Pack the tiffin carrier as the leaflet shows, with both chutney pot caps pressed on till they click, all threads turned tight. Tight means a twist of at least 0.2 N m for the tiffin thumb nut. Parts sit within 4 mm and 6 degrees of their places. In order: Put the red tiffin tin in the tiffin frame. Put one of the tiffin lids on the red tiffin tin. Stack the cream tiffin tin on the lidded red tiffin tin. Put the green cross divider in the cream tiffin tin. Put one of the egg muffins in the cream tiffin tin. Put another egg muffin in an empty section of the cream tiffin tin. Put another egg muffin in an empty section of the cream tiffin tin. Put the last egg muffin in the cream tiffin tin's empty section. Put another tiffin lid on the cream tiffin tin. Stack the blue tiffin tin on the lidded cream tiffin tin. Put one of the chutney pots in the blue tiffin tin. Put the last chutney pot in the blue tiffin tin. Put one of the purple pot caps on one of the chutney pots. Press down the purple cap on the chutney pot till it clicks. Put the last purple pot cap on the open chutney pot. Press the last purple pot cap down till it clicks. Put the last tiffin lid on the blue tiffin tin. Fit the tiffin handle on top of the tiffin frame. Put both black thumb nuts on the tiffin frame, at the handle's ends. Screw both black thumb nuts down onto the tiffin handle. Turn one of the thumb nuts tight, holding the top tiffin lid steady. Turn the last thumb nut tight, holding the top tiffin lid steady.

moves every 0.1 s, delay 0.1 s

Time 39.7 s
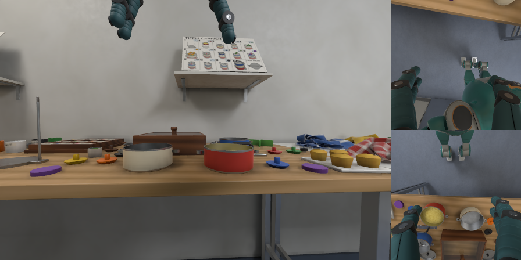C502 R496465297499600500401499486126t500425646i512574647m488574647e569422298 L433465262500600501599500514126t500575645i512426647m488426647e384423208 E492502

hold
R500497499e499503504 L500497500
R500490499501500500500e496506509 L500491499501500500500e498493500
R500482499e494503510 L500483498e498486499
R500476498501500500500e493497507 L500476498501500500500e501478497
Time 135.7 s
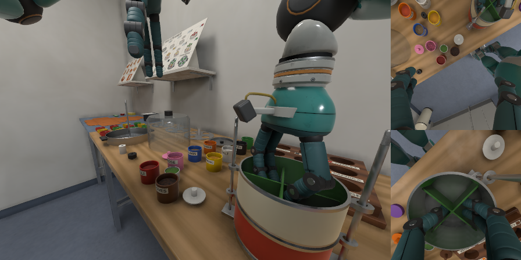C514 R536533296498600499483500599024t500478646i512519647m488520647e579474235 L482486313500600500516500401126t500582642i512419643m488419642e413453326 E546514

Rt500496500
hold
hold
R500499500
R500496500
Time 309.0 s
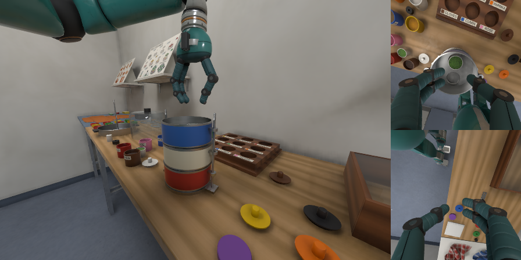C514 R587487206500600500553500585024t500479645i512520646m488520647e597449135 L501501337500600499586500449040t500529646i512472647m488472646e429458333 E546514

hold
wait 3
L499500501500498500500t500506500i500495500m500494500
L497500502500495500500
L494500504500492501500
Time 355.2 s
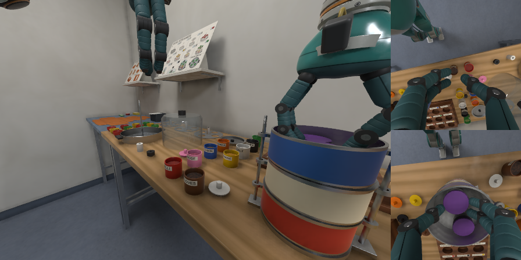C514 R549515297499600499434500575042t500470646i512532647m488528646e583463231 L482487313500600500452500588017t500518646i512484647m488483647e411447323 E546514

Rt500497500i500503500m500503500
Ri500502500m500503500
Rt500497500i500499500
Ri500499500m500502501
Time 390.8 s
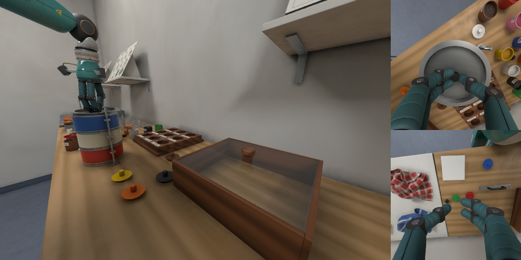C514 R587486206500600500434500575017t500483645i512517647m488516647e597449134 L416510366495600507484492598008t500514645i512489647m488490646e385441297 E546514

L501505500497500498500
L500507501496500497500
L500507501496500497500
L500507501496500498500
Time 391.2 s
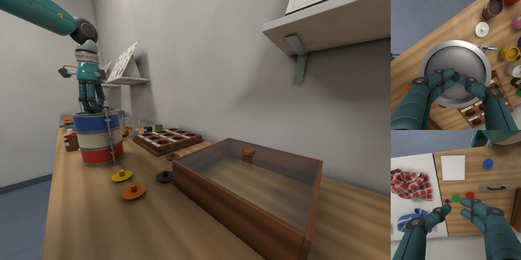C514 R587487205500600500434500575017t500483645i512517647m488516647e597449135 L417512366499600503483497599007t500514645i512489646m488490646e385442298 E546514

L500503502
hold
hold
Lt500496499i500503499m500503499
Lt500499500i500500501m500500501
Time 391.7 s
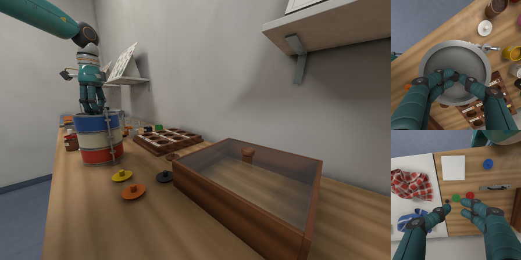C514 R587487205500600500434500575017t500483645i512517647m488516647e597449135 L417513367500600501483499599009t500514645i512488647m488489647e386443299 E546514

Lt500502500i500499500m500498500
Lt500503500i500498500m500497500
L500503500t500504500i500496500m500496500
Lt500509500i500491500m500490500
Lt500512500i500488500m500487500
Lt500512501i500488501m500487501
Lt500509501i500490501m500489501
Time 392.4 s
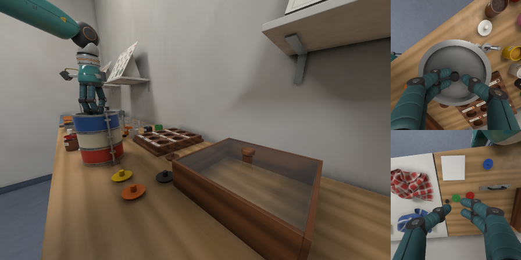C514 R587487206500600500434500575017t500483645i512517647m488516647e597449134 L417513367500600501483499599023t500521644i512482646m488482646e386443299 E546514

Lt500506501
L499500500t500501500i500499500m500498500
L499497500t500495500i500504500m500504500
L499492500t500491498i500508499m500508499
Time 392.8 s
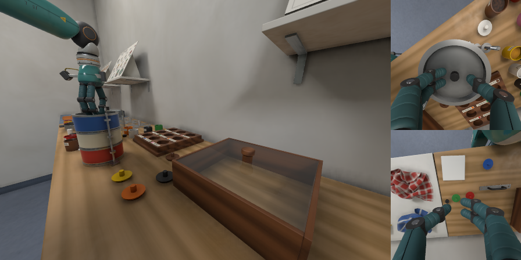C514 R587487206500600500434500575017t500483645i512517647m488516647e597449134 L417513366500600501483499599038t500529645i512474646m488473646e386443299 E546514

L500485500t500491498m500508499
L500481500t500500501i500499501m500500501e498502499
L500479500
L500482500
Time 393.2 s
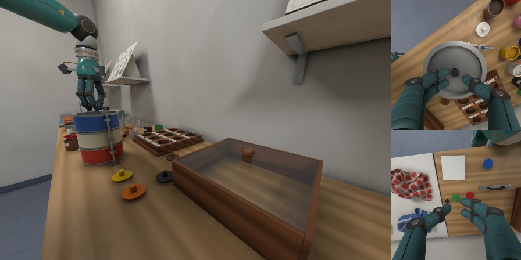C514 R587486205500600500434500575017t500483645i512517647m488516647e597449134 L416507366500600501483499599023t500521644i512480646m488480646e386443299 E546514

L500487500499500500500
L500492500
hold
hold
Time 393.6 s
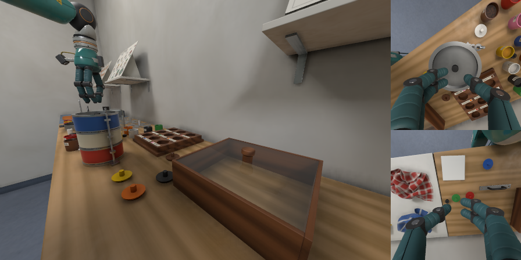C514 R587486205500600500434500575017t500483645i512517647m488516647e597449134 L416501366500600500483500599029t500524646i512477647m488478647e386443299 E546514

hold
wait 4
L505500496500501499500t500499500i500502500m500501500
L511499491500502499500
L519498484500504500500
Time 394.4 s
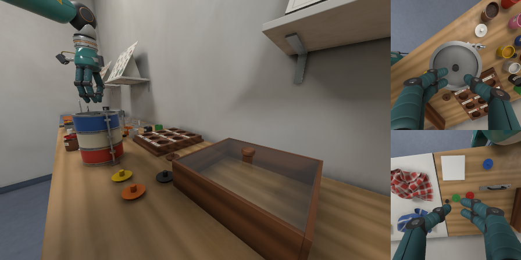C514 R587486205500600500434500575017t500483645i512517647m488516647e597449134 L417501366501600500484500599029t500524646i512478647m488478647e386442298 E546514

L526498478500506500500t500499500
L533498473500507500500
L538498470500508500500
L541500468499508500500e500503503
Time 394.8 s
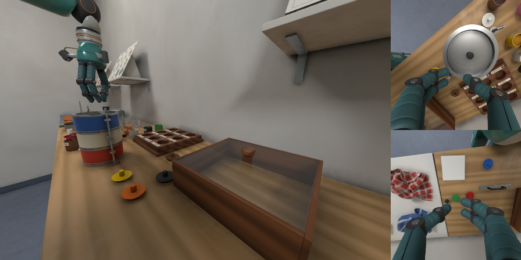C514 R587486205500600500434500575017t500483645i512517647m488516647e597449134 L428500357500600500492500600026t500522646i512479647m488478647e385441296 E546514

L542501467499508499500e502505507
L541503468500508499500e504504509
L541505468500508500500
L542507468499509500500
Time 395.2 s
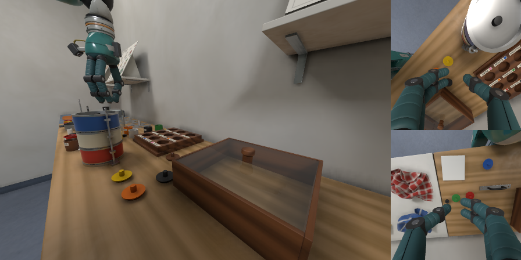C514 R587486206500600500434500575017t500483645i512517647m488516647e597449134 L446501342500600500504500600026t500522646i512479647m488478647e386442298 E546514

L542508469499509499500
L541509469500508499500
L541509469500508500500
L542510469500508500500
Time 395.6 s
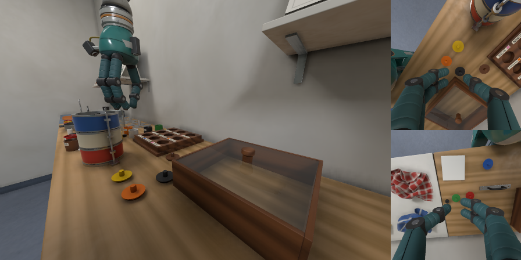C514 R587487206500600500434500575017t500483645i512517647m488516647e597449134 L464504328500600500517500598026t500522646i512479647m488478647e392446308 E546514

L542511469499508499500
L541512468499508499500e543516533
L541512468500508500500
L542512469500508500500
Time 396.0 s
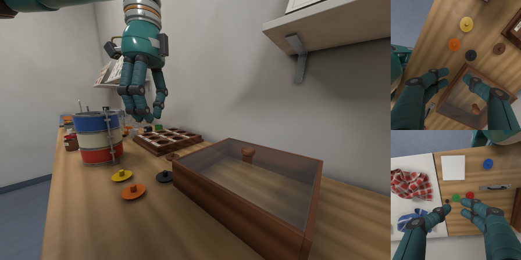C514 R587486206500600500434500575017t500483645i512517647m488516647e597449134 L482509314500600500529500596026t500522646i512479647m488478647e408453324 E546514

L542512469500509499500
L541513469500509499500
L541513468500508500500
L541512468500508500500
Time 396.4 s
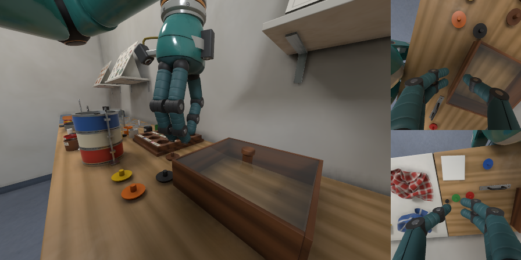C514 R587486205501600500434500575017t500483645i512517647m488516647e597449134 L500514300500600500542500591026t500522646i512479647m488478647e435461335 E546514

L542513469500508499500
L541513469500508499500e558510493
L540513468500508499500e556508488
L541512468500508499500
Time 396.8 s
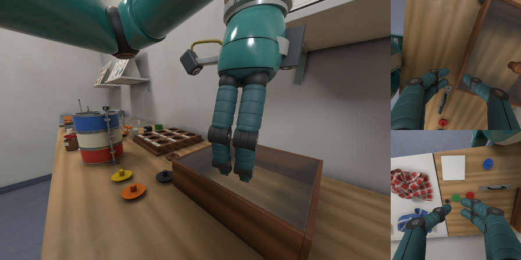C514 R587486205501600500434500575017t500483645i512517647m488516647e597449134 L518520286500600500552500585026t500522646i512479647m488478647e462467335 E546514

L541513468500508500500
L541513469500508500500
L540513469500508499500
L539512469499508499500
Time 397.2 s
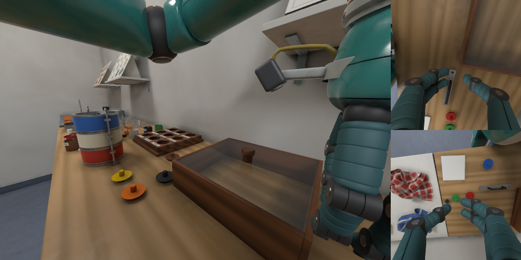C514 R587487206500600500434500575017t500483645i512517647m488516647e597449134 L537525272500600500562500578026t500522646i512479647m488478647e486471326 E546514

L538512470500508499500
L534511474500507499500
L528509479500506499500
L519506485500504499500
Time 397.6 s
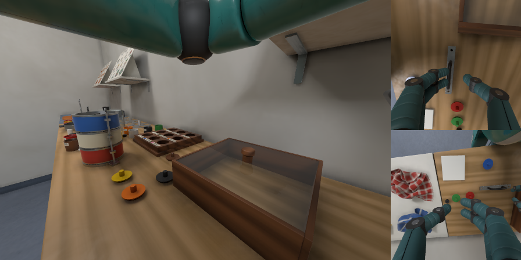C514 R587487205501600500434500575017t500483645i512517647m488516647e597449134 L553531259500600500571500570026t500522646i512479647m488478647e503475314 E546514

L512503491500502499500
L505502496500501500500
hold
L500500500
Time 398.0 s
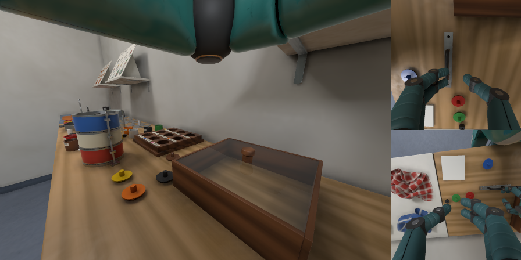C514 R587487206500600500434500575017t500483645i512517647m488516647e597449134 L559532255500600500574500567026t500522646i512479647m488478647e508475309 E546514

hold
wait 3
L495501496
L491503493
L490503492500499500500
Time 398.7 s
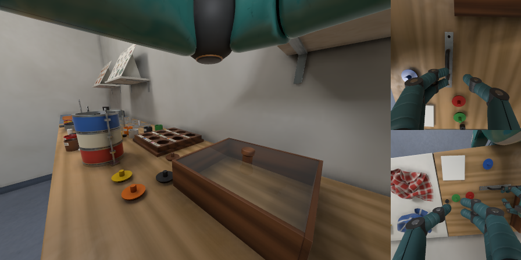C514 R587487205500600500434500575017t500483645i512517647m488516647e597449134 L558533254500600500574500567026t500522646i512479647m488478647e508475309 E546514

L491503492
L495502495
hold
hold
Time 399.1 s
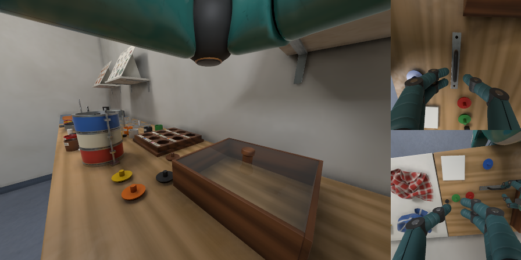C514 R587487205500600500434500575017t500483645i512517647m488516647e597449134 L555534251500600500573500568026t500522646i512479647m488478647e508476309 E546514

hold
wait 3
L499505500
L498511500
L499519500
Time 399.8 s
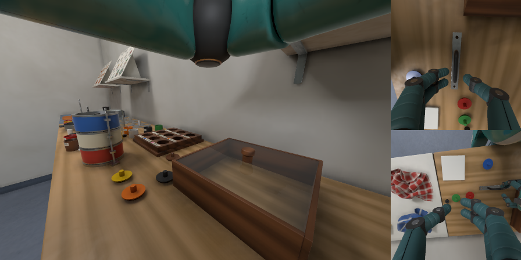C514 R587487205500600500434500575017t500483645i512517647m488516647e597449134 L554535251500600500573500568026t500522646i512479647m488478647e508477309 E546514

L499524500
L499523500
L500518500
L500513500
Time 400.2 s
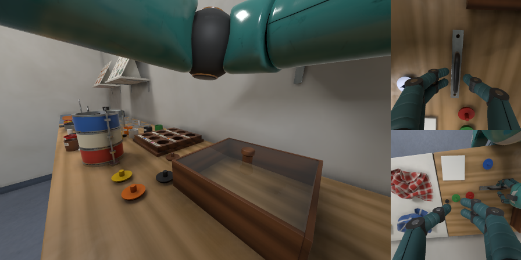C514 R587487206500600500434500575017t500483645i512517647m488516647e597449134 L554545251500600500573500568026t500522646i512479647m488478647e507482309 E546514

L500509500
L500505500
hold
hold
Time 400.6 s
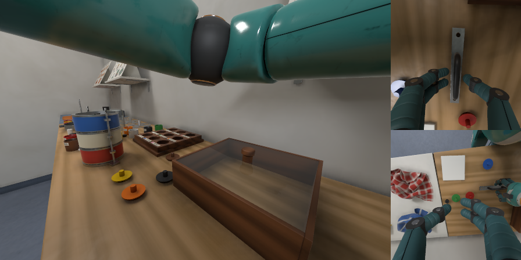C514 R587487206500600500434500575017t500483645i512517647m488516647e597449134 L554548251500600500573500568026t500522646i512479647m488478647e507484308 E546514

Lt500496500i500505500m500504500
Lt500495500i500506500m500505500
Lt500495500i500506500m500505500
Lt500495500i500506500m500505500
Lt500495500i500506500m500505500
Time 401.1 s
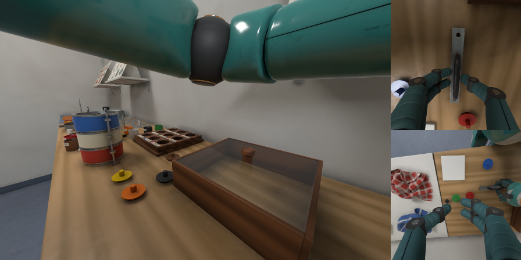C514 R587487205500600500434500575017t500483645i512517647m488516647e597449134 L554548251500600500573500568016t500517646i512485647m488483647e507484309 E546514

Lt500495500i500506500m500505500
Lt500495500i500506500m500505500
Lt500495500i500506500m500506500
Lt500495500m500506500
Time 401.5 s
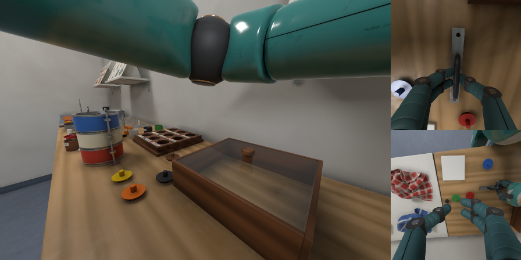C514 R587487205500600500434500575017t500483645i512517647m488516647e597449134 L554548251500600500573500568003t500511646i512492647m488489647e507484309 E546514

Lt500495500m500506500
L500499500t500498499i500503499m500501499
L500495500t500496497i500505497m500503498
L499490500t500493495i500508496m500505497
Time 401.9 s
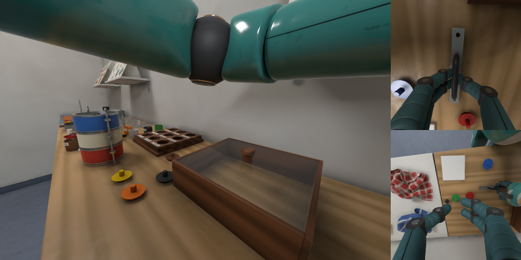C514 R587487206500600500434500575017t500483645i512517647m488516647e597449134 L554548251500600500573500568000t500507645i512495647m488494646e507484309 E546514

L497484501t500492496m500506497
L492480504499499500500t500492497i500507497
L483478510t500493497
L473478516500498500500i500507497
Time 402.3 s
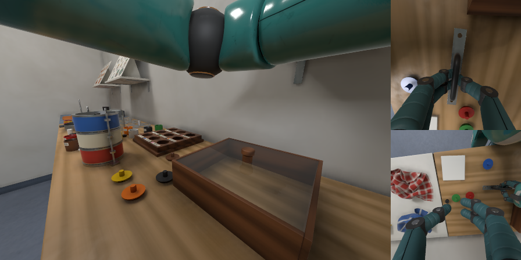C514 R587487205500600500434500575017t500483645i512517647m488516647e597449134 L552541252500600499573500568000t500505644i512497646m488496645e506481310 E546514

L466478522500497500500t500493497m500505498
L463479525500497501500
L463480528500497501500
L463481530
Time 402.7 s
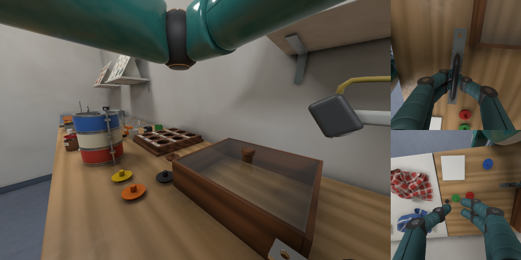C514 R587487205500600500434500575017t500483645i512517647m488516647e597449134 L537531262501600499570500571000t500505644i512497646m488496645e494476321 E546514

L463482531500498501500
L464482531500497501500
L464482532
L463482532500498501500
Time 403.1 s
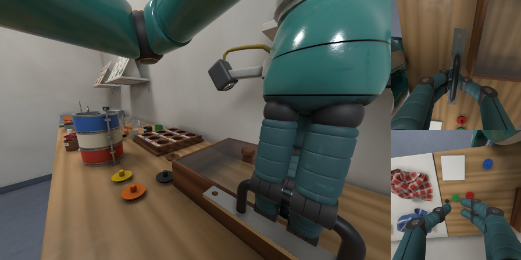C514 R587487205500600500434500575017t500483645i512517647m488516647e597449134 L521523276501600500567500574000t500505644i512497646m488496645e475470332 E546514

L463483532500498501500
L463483531500498501500e440483505
L463483531500498501500e438483500
L463483531500498501500e437483494
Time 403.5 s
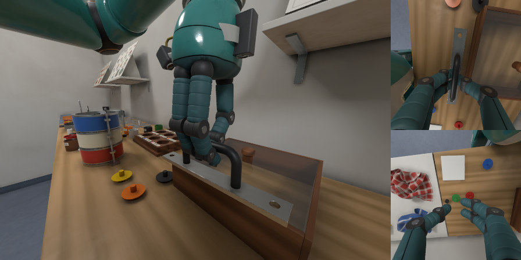C514 R587487205500600500434500575017t500483645i512517647m488516647e597449134 L504516290500600500565500576000t500505644i512497646m488496645e449464336 E546514

L462483531500498501500
L462483530500498500500
L462484530500498500500
L462483531500498501500
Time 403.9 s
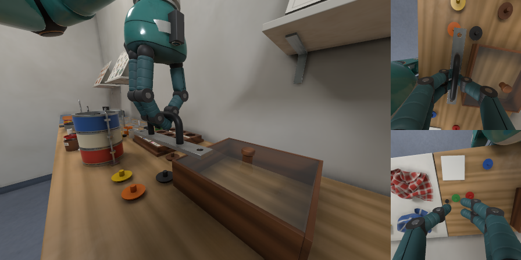C514 R587487205500600500434500575017t500483645i512517647m488516647e597449134 L488509303501600500563500578000t500505644i512497646m488496645e421457330 E546514

L462483531500498501500
L462484530500498500500
L462484529500498500500
L463484528500498501500
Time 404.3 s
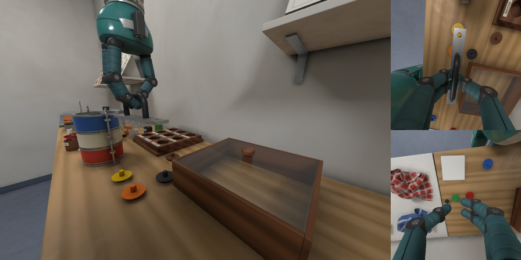C514 R587487206500600500434500575017t500483645i512517647m488516647e597449134 L471502317501600500560500580000t500505644i512497646m488496645e398448315 E546514

L469487524500498501500
L475490520
L482492514e491498488
L489495509
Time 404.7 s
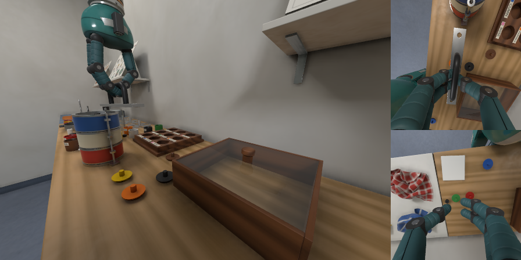C514 R587487205500600500434500575017t500483645i512517647m488516647e597449134 L458496327500600499559500581000t500505644i512497646m488496645e389443303 E546514

L495497504500499500500
hold
hold
hold
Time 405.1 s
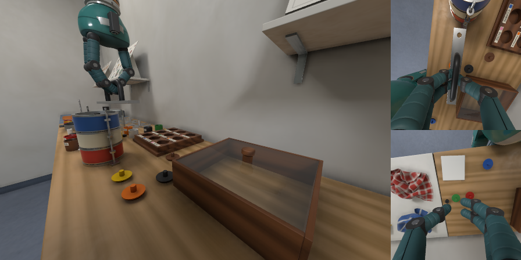C514 R587486205500600500434500575017t500483645i512517647m488516647e597449134 L456495328500600499558500582000t500504644i512497646m488496645e387443301 E546514

B500501500
B500504500
B499509500
B498514501
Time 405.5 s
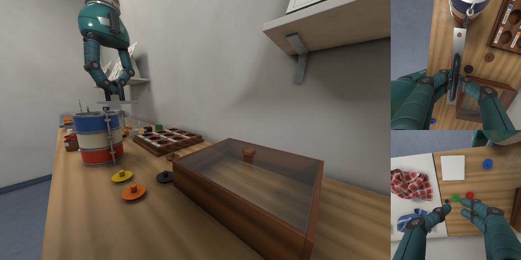C514 R587487205500600500434500575017t500483645i512517647m488516647e597449134 L456495328500600499558500582000t500504644i512497646m488496645e387443301 E546514

B498519501
B498523501
B497527501
B497530501
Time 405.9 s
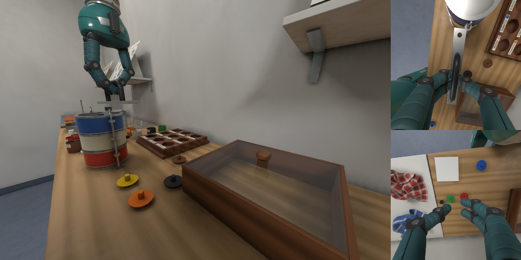C514 R587487205500600500434500575017t500483645i512517647m488516647e598449133 L456495328500600499558500582000t500504644i512497646m488496645e388443300 E546514

B497532501
L499500501 B496534501
B496535501
B496536501
